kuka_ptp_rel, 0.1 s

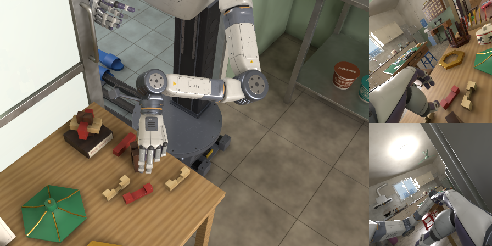R joints 1 25 -13 143 85 -47 32, 321 -2 280, -29 94 -15, 86 33 39, 96, tips 15 -12 123, 21 106 124, 4 106 125, -13 107 122, -28 104 102. L joints 42 39 -39 102 5 -92 73, 644 328 115, 28 12 -95, -70 -65 -29, 37, tips 15 -21 125, 24 -73 125, 7 -73 125, -10 -40 66, -21 -39 60. Torso joints 639. Camera 1147 766 1089, -54 -34 -77, -58 82 5

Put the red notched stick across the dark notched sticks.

L: PTP_REL {A1 -0.38, A2 -0.60, A3 1.57, A4 -0.90, A5 0.73, A6 -0.25, A7 1.94}
L: GRIP(36.9)
